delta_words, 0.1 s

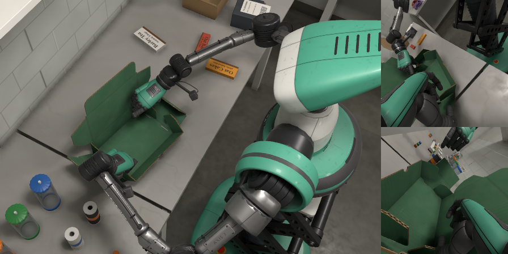R -91 1249 804, -36 93 2, -65 -23 -72, 25, tips 16 19 106, 16 74 108, 6 44 75, -10 41 66, -21 39 60. L -137 1172 520, -19 98 -6, -61 -17 -77, 24, tips 22 -22 108, 16 -78 110, 6 -43 77, -10 -40 66, -22 -39 59. Base. Camera 1321, 5 85 52, 100 -6 0

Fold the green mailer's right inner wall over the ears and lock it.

R left 1 down 8 away 3 tipnear 1 open 1t500498501i500500500m500500500l499500500 L left 1 down 1 away 1 tipaway 0 open 9t545452487i504447495m496430543r495457548l494482534 B500500500
